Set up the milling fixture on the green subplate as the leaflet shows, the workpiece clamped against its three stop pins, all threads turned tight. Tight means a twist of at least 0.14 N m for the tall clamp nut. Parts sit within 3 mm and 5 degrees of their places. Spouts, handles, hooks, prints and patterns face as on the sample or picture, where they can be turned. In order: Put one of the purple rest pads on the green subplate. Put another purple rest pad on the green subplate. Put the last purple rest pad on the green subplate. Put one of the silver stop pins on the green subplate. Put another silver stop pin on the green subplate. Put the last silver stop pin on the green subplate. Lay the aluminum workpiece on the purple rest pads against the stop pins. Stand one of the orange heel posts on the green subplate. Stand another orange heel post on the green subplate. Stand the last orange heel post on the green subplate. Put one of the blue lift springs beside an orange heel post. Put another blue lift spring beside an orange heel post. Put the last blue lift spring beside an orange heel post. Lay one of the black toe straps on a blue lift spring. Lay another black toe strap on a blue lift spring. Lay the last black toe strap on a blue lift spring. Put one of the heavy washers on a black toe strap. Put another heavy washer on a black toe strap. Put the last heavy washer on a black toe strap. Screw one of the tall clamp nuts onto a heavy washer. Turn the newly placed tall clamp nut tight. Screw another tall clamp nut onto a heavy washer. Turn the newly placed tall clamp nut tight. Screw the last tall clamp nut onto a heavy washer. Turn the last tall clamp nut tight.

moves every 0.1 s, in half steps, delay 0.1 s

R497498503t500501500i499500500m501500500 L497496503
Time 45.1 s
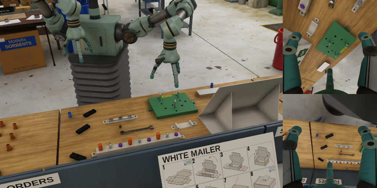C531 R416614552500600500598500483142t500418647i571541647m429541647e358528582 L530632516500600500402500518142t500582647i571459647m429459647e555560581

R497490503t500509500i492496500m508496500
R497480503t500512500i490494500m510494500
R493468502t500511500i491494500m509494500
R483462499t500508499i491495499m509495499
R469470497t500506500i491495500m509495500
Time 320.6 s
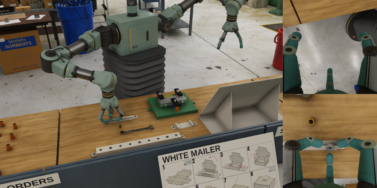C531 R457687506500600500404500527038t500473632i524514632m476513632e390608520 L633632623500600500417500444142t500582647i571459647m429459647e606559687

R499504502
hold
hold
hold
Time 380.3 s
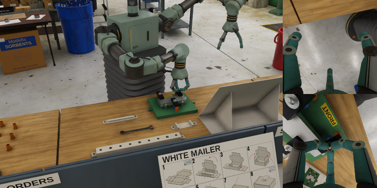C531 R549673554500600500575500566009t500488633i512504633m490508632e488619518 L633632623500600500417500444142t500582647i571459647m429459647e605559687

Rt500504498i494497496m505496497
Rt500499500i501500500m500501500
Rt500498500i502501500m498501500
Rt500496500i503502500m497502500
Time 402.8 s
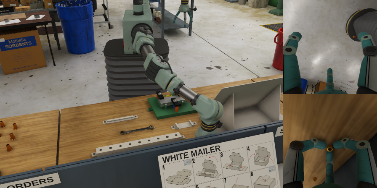C531 R564691446500600500522500402021t500482632i516508632m484509632e515610492 L582632754500600500500500400142t500582647i571459647m429459647e514559768

R497498500500526500500i496498500
R499498502t500504500i495498500m505498500
Rt500504500m504498500
Rt500499500i500501500m501500500
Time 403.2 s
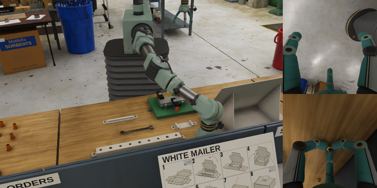C531 R564691446500600500511500401012t500487632i512506632m488507632e515610492 L582632754500600500500500400142t500582647i571459647m429459647e514559768

Rt500500499i497499498m503499498
Rt500502497i496498496m504497496
R499496502i494497496m505497496
R499482502t500505497i492496495m507496495
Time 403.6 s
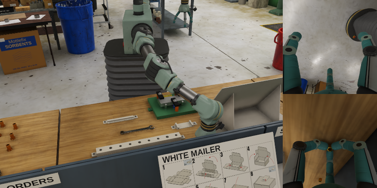C531 R564691446500600500510500401010t500487632i511506632m489506632e515610492 L582632754500600500500500400142t500582647i571459647m429459647e514559768

R497466503m508496495
R495452503t500505497i493496495
R490444505
R485442511
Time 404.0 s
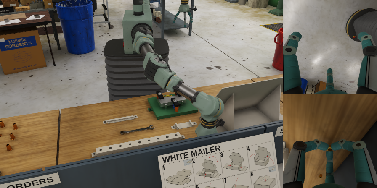C531 R564686446500600500510500401008t500488631i511506631m489506631e513609491 L582632754500600500500500400142t500582647i571459647m429459647e514559768

R480442517i493496495
R468438525
R460430532
R452420538e420488495
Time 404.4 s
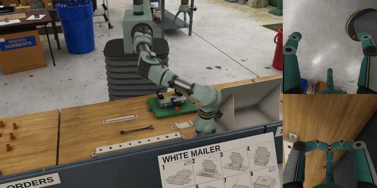C531 R561677448500600500510500401008t500488631i511506631m489506631e506606490 L582632754500600500500500400142t500582647i571459647m429459647e514559768

R448416540e422494499
R455426535e436498501
R465444528e455496501
R480468517e482496500
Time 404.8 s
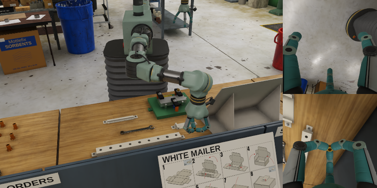C531 R553663455500600499510499401008t500488631i511506631m489506631e492604490 L582632754500600500500500400142t500582647i571459647m429459647e514559768

Re494498500
hold
hold
hold
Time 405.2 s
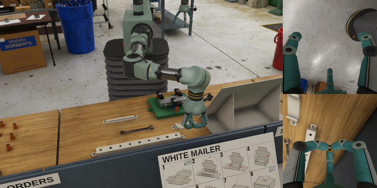C531 R551661456500600500510500401008t500488631i511506631m489506631e489603490 L582632754500600500500500400142t500582647i571459647m429459647e514559768

B499500500
B493498500
B482495500
B468491500
B455488499
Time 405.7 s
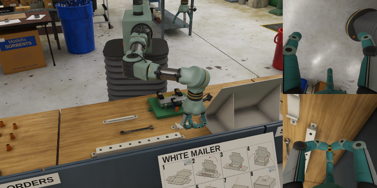C531 R549661456499600500510500401008t500488631i511506631m489506631e486603490 L581632754499600500500500400142t500582647i571459647m429459647e511559767

B445486499
B438484499
R500498500501500498500 B436483499
B437483499
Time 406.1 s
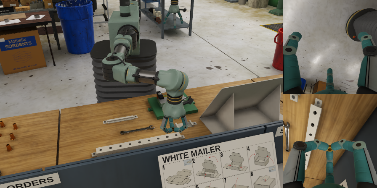C531 R526661450500600500510500400008t500488631i511506631m489506631e464603484 L558631748500600500500500400142t500582647i571459647m429459647e490559762

B441484499
Ri493495495m507496495 B448486500
B458489500
B470492500
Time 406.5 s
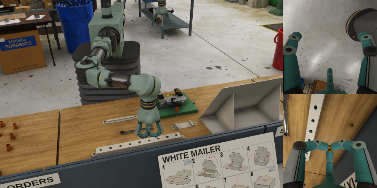C531 R502661443500600500510500400008t500488631i511505631m489506631e441604478 L534631741500600500499500400142t500582647i571459647m429459647e467559755

B484496499
hold
hold
hold
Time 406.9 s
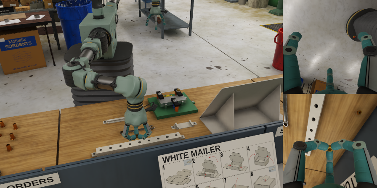C531 R493661441501600500509500400008t500488631i511505631m489506631e433604476 L525631739500600500499500400142t500582647i571459647m429459647e459559753

hold
hold
hold
hold
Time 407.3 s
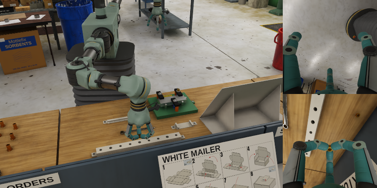C531 R495661441500600500509500400008t500488631i511505631m489506631e433604476 L527632739500600500499500400142t500582647i571459647m429459647e459559753

hold
hold
hold
hold
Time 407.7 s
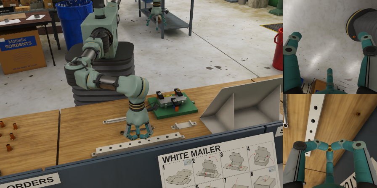C531 R494661441500600500509500400008t500488631i511505631m489506631e433604476 L527632739500600500499500400142t500582647i571459647m429459647e459559753

hold
R497492503
R501488508500498500500
R504490520500496500500
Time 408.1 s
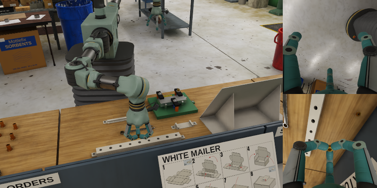C531 R494661441500600500509500400008t500488631i511505631m489506631e433603476 L527632739500600500499500400142t500582647i571459647m429459647e459559753

R508494533500492500500
R513500559500486500500
R519502582500478500500
R526504606500472500500
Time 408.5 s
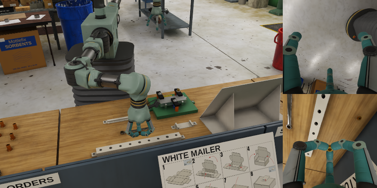C531 R496660446500600500513500401008t500488631i511505631m489506631e432603476 L527632739500600500499500400142t500582647i571459647m429459647e459559753

R528506621500468500500
R532506629500468500500e507504498
R532506632501466498500e521506497
R533506634501466498500e532506496
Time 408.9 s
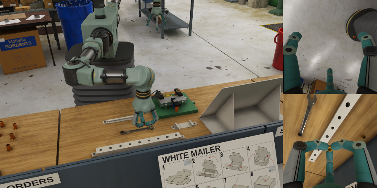C531 R500661465500600500530500405008t500488631i511505631m489506631e431603476 L527632739500600500499500400142t500582647i571459647m429459647e459559753

R532506632501466498500e544502495
R532506632500466500500e554502496
R533508631502466501500
R533508631502466501500
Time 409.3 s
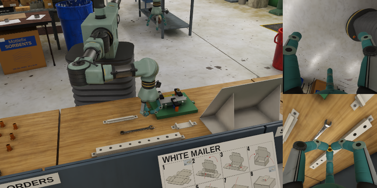C531 R506663487500600499548499412008t500488631i511505631m489506631e436604476 L527632739500600500499500400142t500582647i571459647m429459647e459559753

R533508631502466501500
R533506631501466498500
R532506632501466498500
R532506632501466498500e614502518
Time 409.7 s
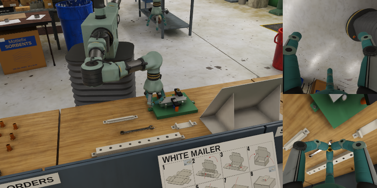C531 R512664509500600499565500424008t500488631i511505631m489506631e450604476 L527632739500600500499500400142t500582647i571459647m429459647e459559753

R532508629500466500500m506495495e624500527
R531506624500468500500
R529506614502470501500
R523504593503476500500
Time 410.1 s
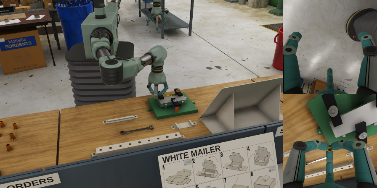C531 R517666528500600499577499436008t500488631i511505631m489505631e470605480 L527632739500600500499500400142t500582647i571459647m429459647e459559753

R517504570503482500500
R509506545501488498500
R504508527
R501514514
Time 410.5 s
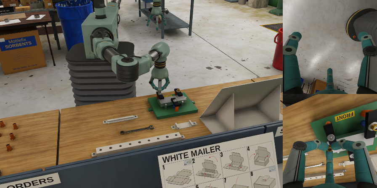C531 R522667545500600500586500448008t500488631i511505631m489505631e483606485 L527632740500600500499500400142t500582647i571459647m429459647e459559753

R499518507
hold
hold
R498500499
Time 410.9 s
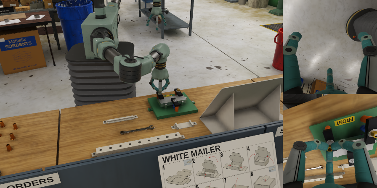C531 R522670547500600500586500449008t500488631i511505631m489505631e485607487 L527632739500600500499500400142t500582647i571459647m429459647e459559753

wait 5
R497498497
hold
Ri494494495
hold
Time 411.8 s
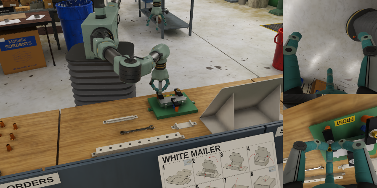C531 R522670547500600500586500449008t500488631i511505631m489505631e485607486 L527632740500600500499500400142t500582647i571459647m429459647e459559753

hold
R502500501
R503500503
hold
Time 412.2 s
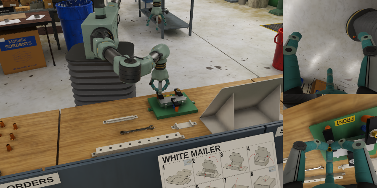C531 R522670547500600500586500449008t500487631i511504631m489505631e485607486 L527632739500600500499500400142t500582647i571459647m429459647e459559753

R500500503
hold
hold
hold
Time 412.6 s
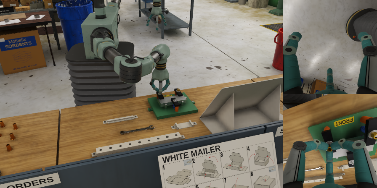C531 R522671547500600500586500449008t500487631i511504631m489505631e486608487 L527632740500600500499500400142t500582647i571459647m429459647e459559753

R498500499
R498504499
R498506499
R498508499
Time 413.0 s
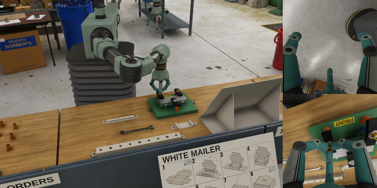C531 R522671547500600500586500449008t500487631i511504631m489505631e486608487 L527632740500600500499500400142t500582647i571459647m429459647e459559753

hold
hold
Ri493497496m507496496
hold
hold
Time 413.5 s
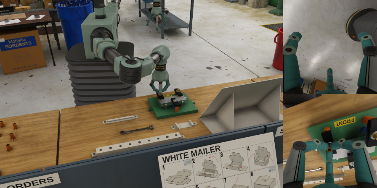C531 R522672547500600500586500449008t500487631i511504631m489505631e486608487 L527632739500600500499500400142t500582647i571459647m429459647e459559753

R500498500500530500500
R498498499500564500500
R498498499500600500500
R498498499500622500500
R498498499500632500500
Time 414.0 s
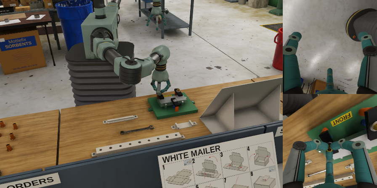C531 R522672547500600500574500433008t500487631i511504631m489505632e486610487 L527632739500600500499500400142t500582647i571459647m429459647e459559753

R498498499498636499500
R498498499498638499500
R498498499500638500500
R498498499500638500500
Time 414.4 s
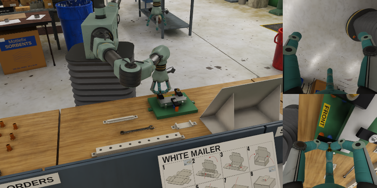C531 R522672547500600500498500400008t500487631i511504631m489505632e485613487 L527632740500600500499500400142t500582647i571459647m429459647e459559753

R498498499500638500500
R498498499500638500500
R498498499500638500500
R498498499500638500500
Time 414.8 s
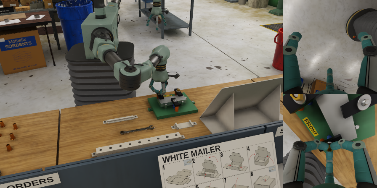C531 R522672547500600500427500432008t500488631i511504631m489505632e485617487 L527632740500600500499500400142t500582647i571459647m429459647e459559753

R498498499498638499500
R498498499498638499500
R498498499500638500500
R498498499500638500500
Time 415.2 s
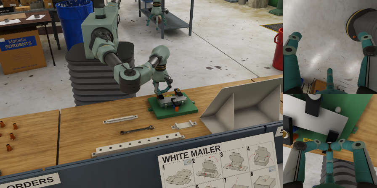C531 R522672547500600500400500495008t500488631i511504632m489505632e484621488 L527632740500600500499500400142t500582647i571459647m429459647e459559753

R498498499500638500500
R497498500499638502500
R497498500500638500500
R497498500500638500500e502526510
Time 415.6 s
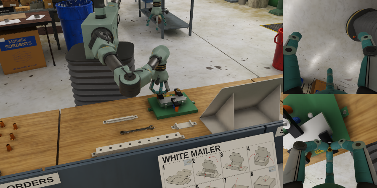C531 R522672547500600500434500575008t500488631i511504632m489506632e484626489 L527632740500600500499500400142t500582647i571459647m429459647e459559753

R498498499500636500500e502516507
R497498500500636500500e503508505
R498498499500634500500i492497494m507495494e505498504
R499498502498624499500
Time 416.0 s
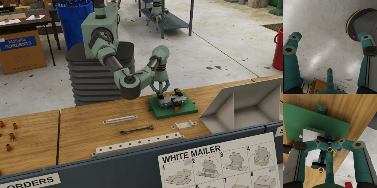C531 R522672547500600500498500600008t500488631i511504632m489505632e484629490 L527632740500600500499500400142t500582647i571459647m429459647e459559753

R498498499500606500500
R497498500500572500500
hold
hold
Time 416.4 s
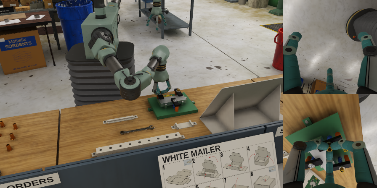C531 R522672547500600500566500575008t500487631i511505631m489505631e484630490 L527632739500600500499500400142t500582647i571459647m429459647e459559753

R498496499
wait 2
Rt500502499i496498498m504498498
Rt500500499i499500500m501500500
Rt500498500i501501500m499501500
R497498500t500497500i502501500m497501500
Rt500496500i503502499m497502499
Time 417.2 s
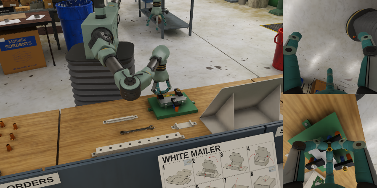C531 R522672547500600500569500572011t500486632i512505632m488506632e484631490 L527632740500600500499500400142t500582647i571459647m429459647e459559753

Rm497501500
Ri503502500m498502500
Ri502502501m498502501
Rt500499501i501502501
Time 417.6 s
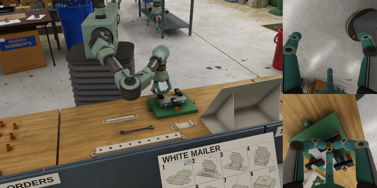C531 R522672547500600500570500572018t500482632i515507631m485507632e484631490 L527632740500600500499500400142t500582647i571459647m429459647e459559753

R498498499i501502501
R498498499500484500500
R498498499500456500500
R498498499500420500500
R498496499500392500500
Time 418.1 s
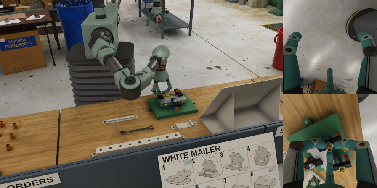C531 R522672547500600500559500581021t500481633i516509633m484509632e484630490 L527632740500600500499500400142t500582647i571459647m429459647e459559753

R497498497500376500500
R497498497500368500500
R497498497500366500500
R498496499502366501500
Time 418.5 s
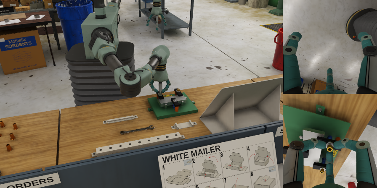C531 R522672547500600499492501600021t500481633i516509633m484509632e484625489 L527632740500600500499500400142t500582647i571459647m429459647e459559753

R498496499502366501500
R500498497502366501500
R500498497501366498500
R498498499501366498500
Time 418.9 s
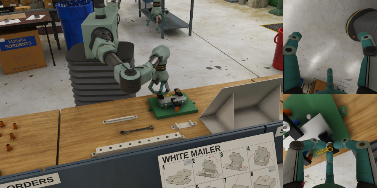C531 R522672547500600500424500565021t500481633i516509633m484509632e485620488 L527632740500600500499500400142t500582647i571459647m429459647e459559753

R498496499501366498500
R498498499500364500500
R500498500500364500500
R500498500500366500500
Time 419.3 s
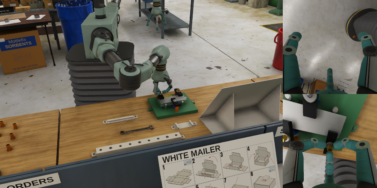C531 R522672547500600500400500493021t500481633i516509633m484509632e485616487 L527632739500600500499500400142t500582647i571459647m429459647e459559753

R500496500502366501500
R498496499502366501500
R498496499500366500500
R498498499500366500500
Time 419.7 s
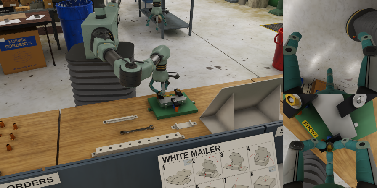C531 R523672547500600500434500425021t500481633i516509633m484509632e485613487 L527632740500600500499500400142t500582647i571459647m429459647e459559753

R499498502500366500500
R499498502502364501500
R499498502502364501500
R497498500500364500500
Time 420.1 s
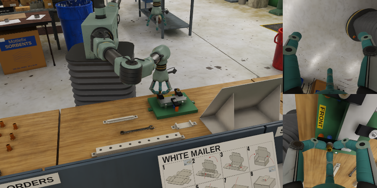C531 R523672547500600500496500400021t500481633i516509633m484509632e486609487 L527632739500600500499500400142t500582647i571459647m429459647e459559753

R497498500500366500500
R497498500501366498500
R497496500502374501500
R497496500502384501500
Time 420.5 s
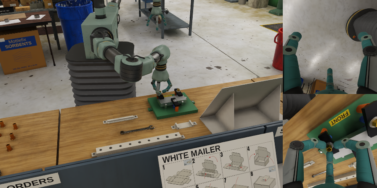C531 R523672547500600499568500426021t500481633i516509633m484509632e486606487 L527632740500600500499500400142t500582647i571459647m429459647e459559753

R498498499500412500500
R498498499500448500500
hold
hold
